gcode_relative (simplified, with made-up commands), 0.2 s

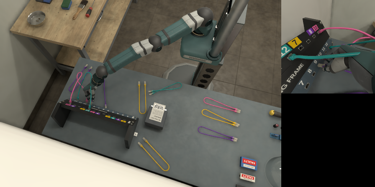R 618 626 912, -19 54 -82, 98 3 -20, 0, tips 14 37 126, 19 58 127, 7 45 62. Base. Camera 117 934 2090, 16 -35 -93, -95 -30 -5

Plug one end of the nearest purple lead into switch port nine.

G4 P0
